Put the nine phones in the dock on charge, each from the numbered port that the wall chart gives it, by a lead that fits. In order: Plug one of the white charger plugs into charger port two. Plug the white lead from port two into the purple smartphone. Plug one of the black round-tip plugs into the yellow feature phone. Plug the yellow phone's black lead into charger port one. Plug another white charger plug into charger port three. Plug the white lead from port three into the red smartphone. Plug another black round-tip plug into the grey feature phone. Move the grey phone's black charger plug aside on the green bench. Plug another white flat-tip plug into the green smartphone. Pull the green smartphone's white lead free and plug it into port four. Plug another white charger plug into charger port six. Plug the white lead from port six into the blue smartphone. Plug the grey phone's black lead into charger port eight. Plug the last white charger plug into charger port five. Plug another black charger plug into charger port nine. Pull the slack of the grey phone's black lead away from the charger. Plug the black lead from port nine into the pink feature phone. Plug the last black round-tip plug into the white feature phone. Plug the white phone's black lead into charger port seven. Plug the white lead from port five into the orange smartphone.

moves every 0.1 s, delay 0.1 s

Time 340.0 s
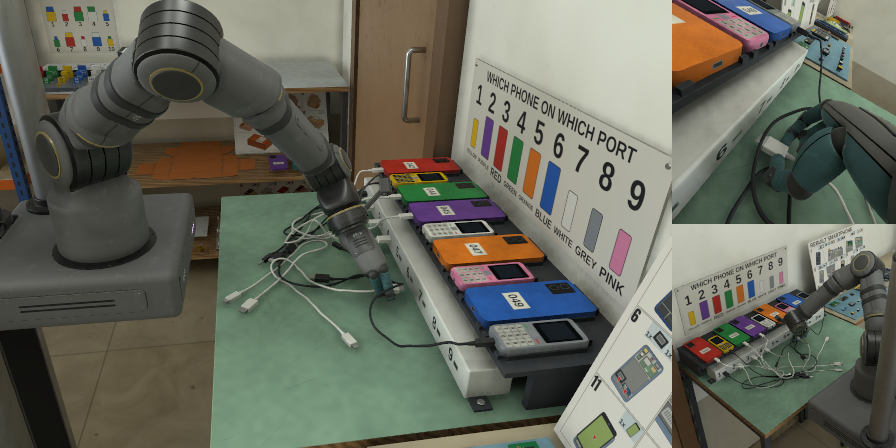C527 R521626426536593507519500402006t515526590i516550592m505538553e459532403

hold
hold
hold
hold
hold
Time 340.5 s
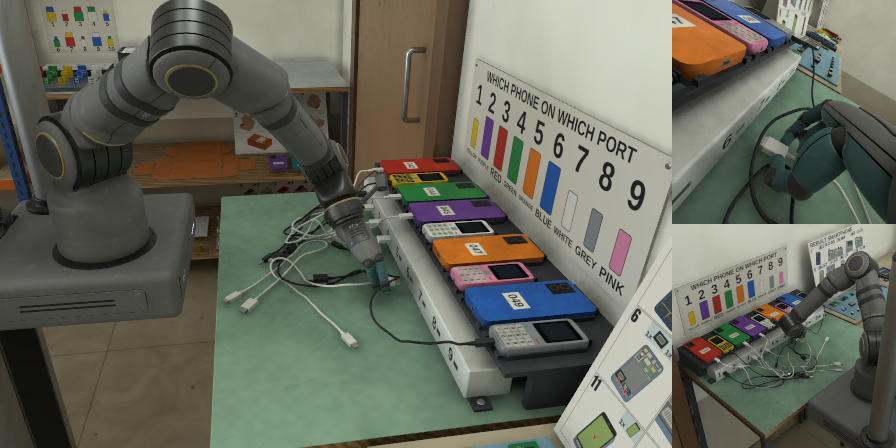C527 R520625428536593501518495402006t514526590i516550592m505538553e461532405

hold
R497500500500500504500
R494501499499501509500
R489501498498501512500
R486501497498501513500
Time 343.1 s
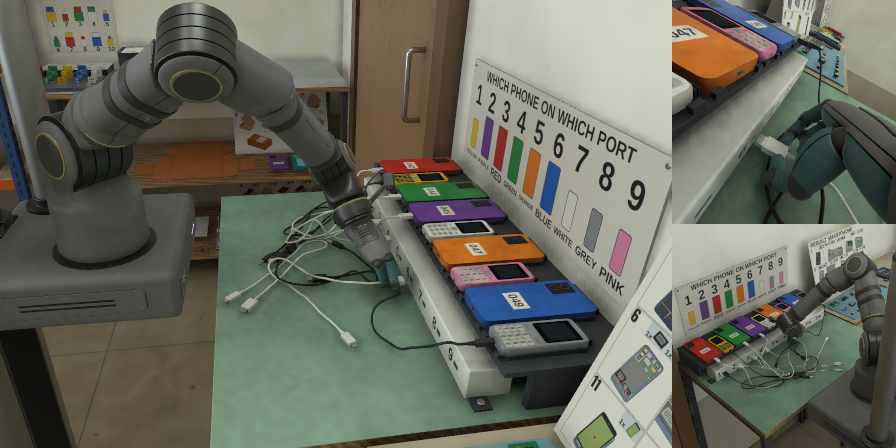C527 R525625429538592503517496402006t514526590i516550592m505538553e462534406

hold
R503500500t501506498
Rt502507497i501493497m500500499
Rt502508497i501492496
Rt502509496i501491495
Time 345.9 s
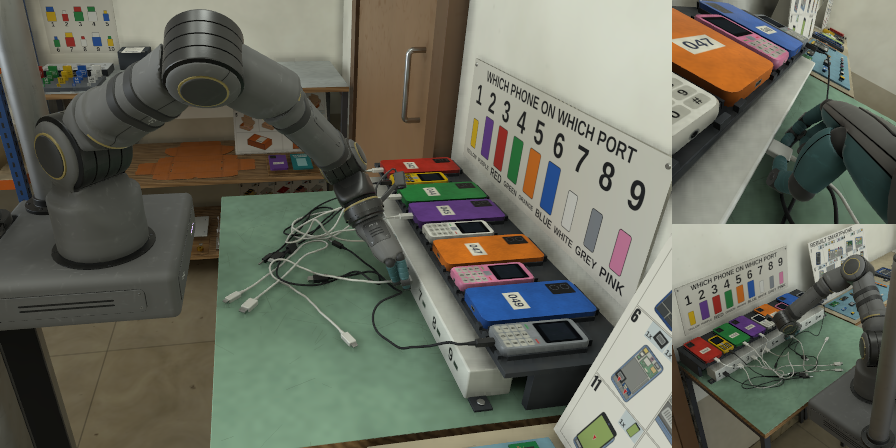C527 R528625430538592503517496402005t512527591i515550592m505538552e463535407

R497499499t505513494
Rt504512494
Ri496488492
Ri494488492
Rt503512494
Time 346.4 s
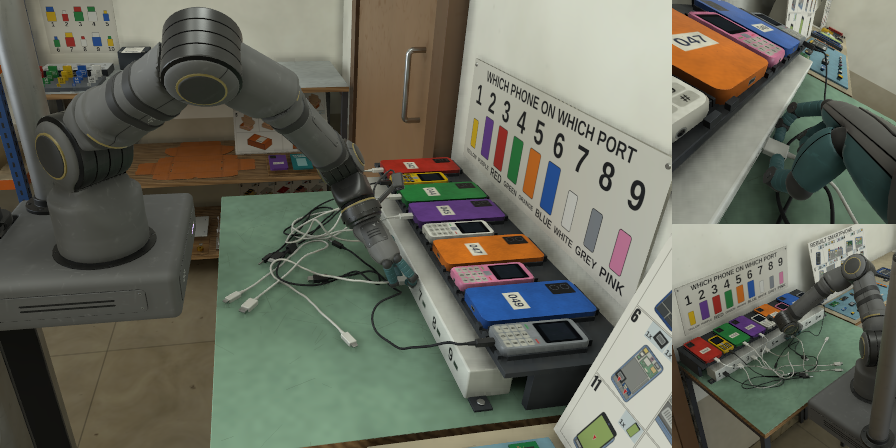C527 R527625429538592503517497401005t515526591i523550592m505538552e463535407

hold
R500499500
Rt504508497i498491495
Rt503506498i497494497
R501500499
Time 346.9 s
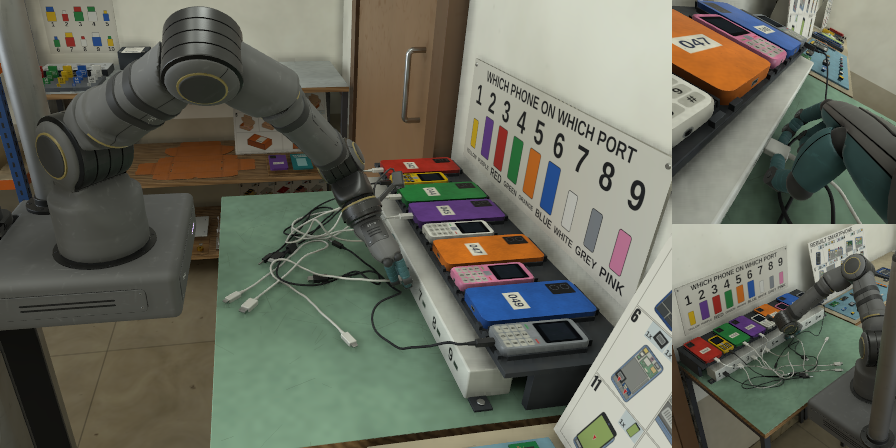C527 R528625430538592504517497402005t515526591i516550592m505538552e463534407

Rt501503499i500497499
Rt499501500i502500500
Rt499500499i502501500
Rt500499499i502502500
Rt500498500i501502500
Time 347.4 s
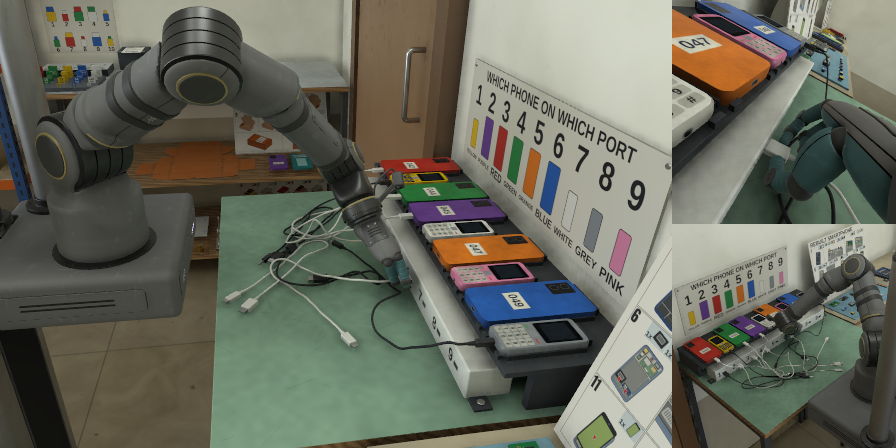C527 R528625429538592503517496402007t514525591i517552592m505538552e463535407

Rt501497500i501503500
Rt500495500i499506499m500499504
Rt500497500i498505500m500498506
Rt500499500i498503500m500498506
Rt500501500i498501500m500500505
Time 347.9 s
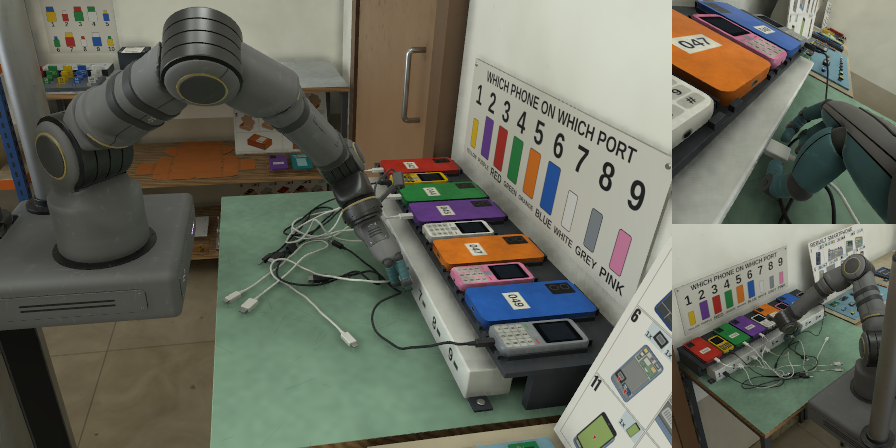C527 R528625429538592503517496402014t514520591i516558592m505536558e463535407

R499500500m500501504
R497500499501500500500
R494500498
R492501497502499501500m500500501
R491501497502499501500t500505500i500495500e495498492
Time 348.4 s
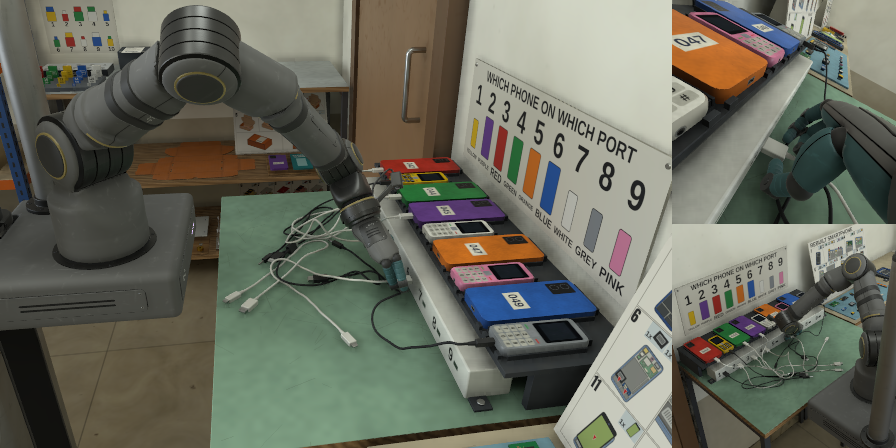C527 R526625429538592505518498402014t514521591i515558592m505537562e462534406

R492501497502499501500
R493501498i500495500
Ri500494500
R498500499t500501500
Rt500502500i501494500
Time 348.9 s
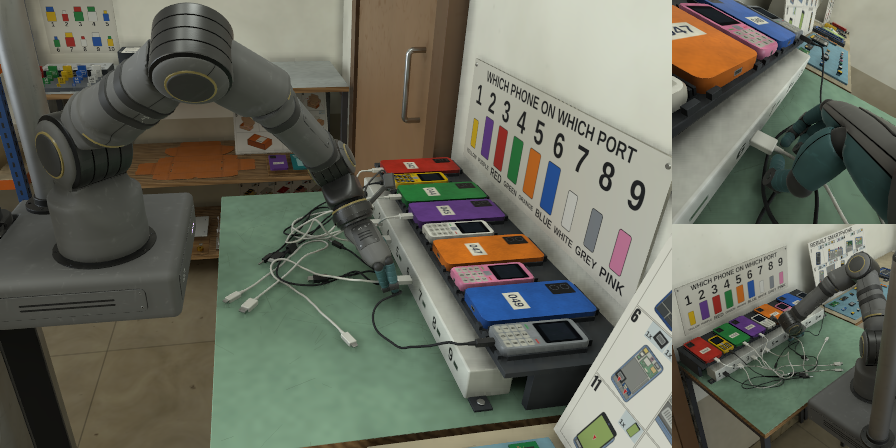C527 R524625428537593506518499402004t514526591i515550592m505537562e461533404

R500500500t500502500i501494500
R501499502t500503500i501494499
R501499503t500504500
R502499503t500504500
R503499502t500502499i500497499
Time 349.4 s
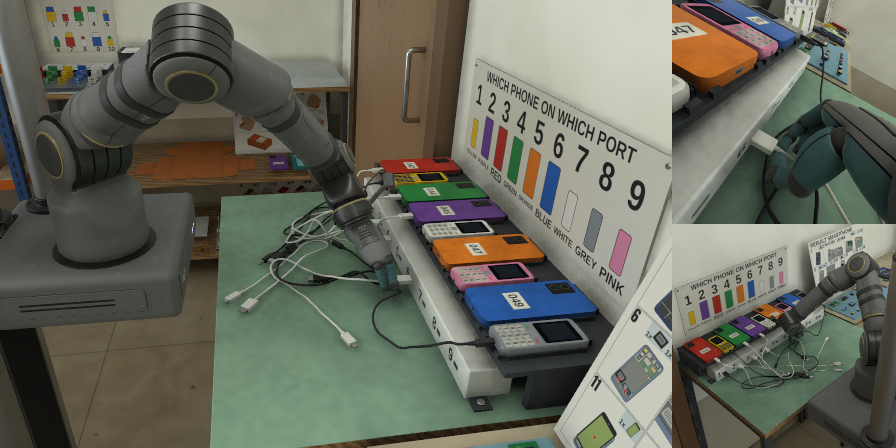C527 R524625429537593506518499402000t514530591i516544592m505537562e461533404

R505499501t501506497i501493496m500500498
R506499501t502510494i503489493m500500497
R507499500t503512494i503488492
R508499500m500500497
R509500501t502510495
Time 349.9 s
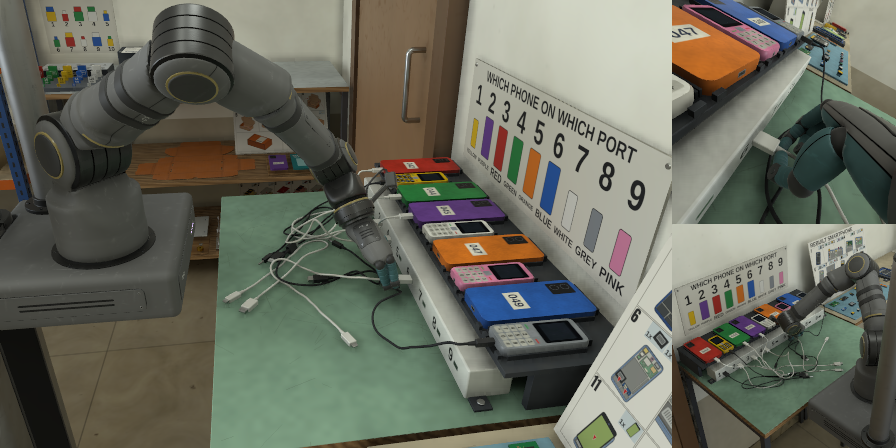C527 R524625429537593506518499402000t514531590i516543591m506537559e461534405

R509500502m500500497
hold
R506500502t503510495m500500497
R502500502501499500500
R500500501
R498500501m500501498
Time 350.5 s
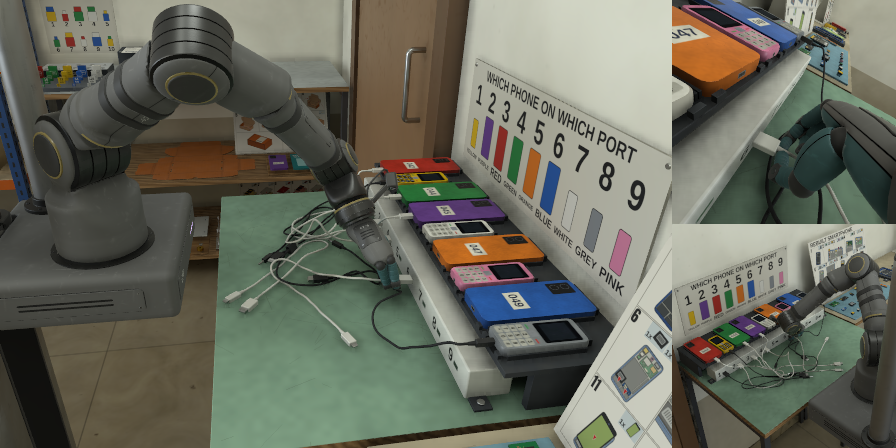C527 R525625429537592507518500402000t513532590i516543591m506537555e461533404

R498500500
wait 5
R499499500
hold
hold
hold
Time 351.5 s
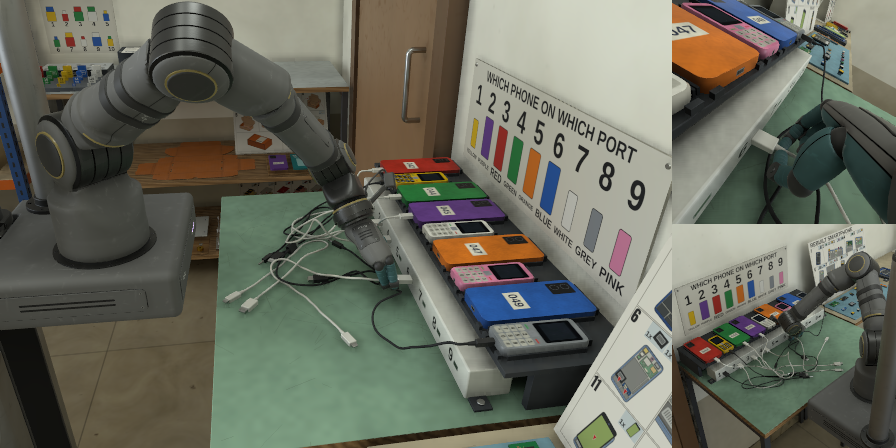C527 R524625429537593507519500402000t515532590i516543592m506538553e461533404

Rt501505497i501495496m500500502
Rt500496500i499507499m500497504
Rt499489502i498515500m500499508
R499499500t499488502i498516500
Ri499510501m499501505
Rt500497499
Rm500500501
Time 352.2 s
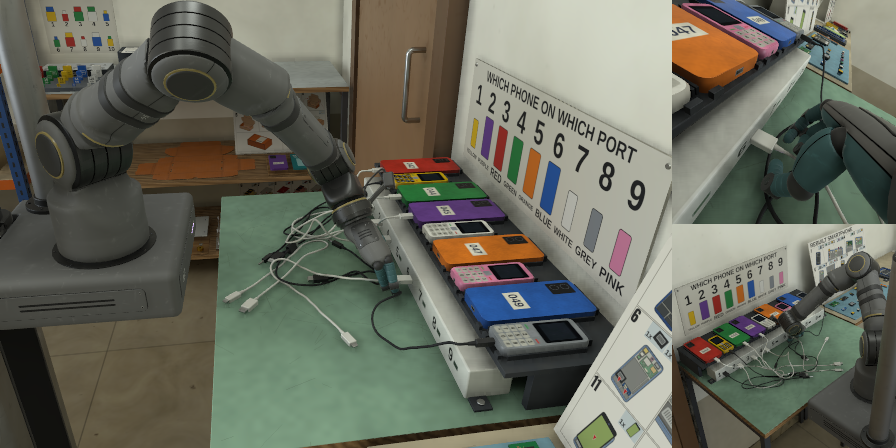C527 R524625429537593507519500402016t514520591i514559592m505537562e461533404

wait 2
R499497500
R494487498
R488476495500501500500
R483473489500507500500
R481478484500514501500
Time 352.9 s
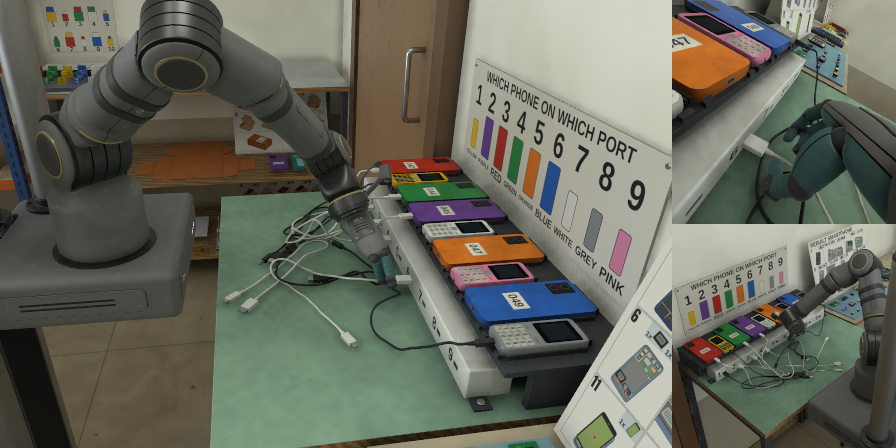C527 R521619428537592507517500401016t514520590i514559592m505537562e456528404

R482487482500520501500e491493498
R484494481500523501500t500502501i500497500e498500498
R486498482500525500500t500502500i500497499e503504498
R487500482499525500500
R487500483499525500500t500503499i500497499
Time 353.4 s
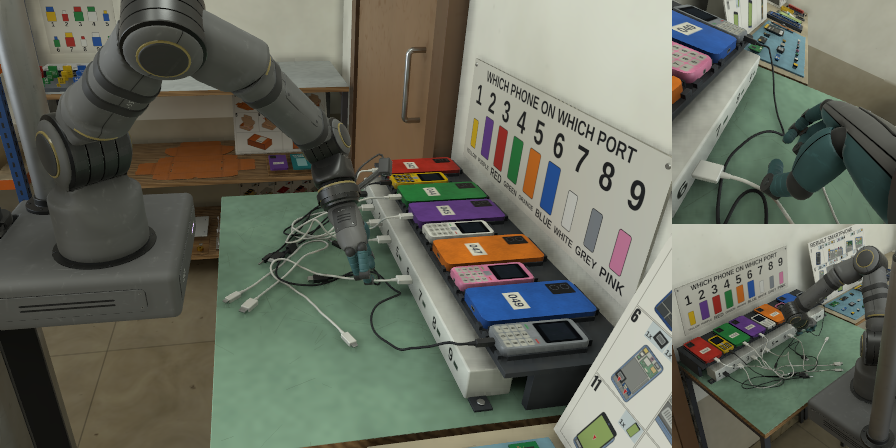C527 R514616420537593495486501401013t514522590i514557591m505537562e454527403

R487500483499525500500t501507498i501493498m500500497
R487500483500525501500t501500500i500499500m499500500
R488500482500525501500t500498501i500503501m500500501
R487500482500525501500
R487500482500525500500
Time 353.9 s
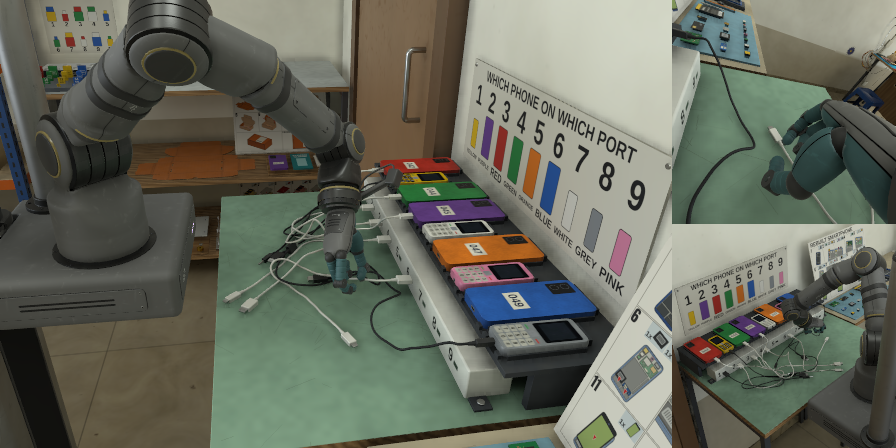C527 R508616412533593482452500412011t514523590i515556591m505536562e456528403

R487500483500525500500
R488500483500524500500e501507492
R489500484500523500500
R490501486500520500500
R493500490500514500500
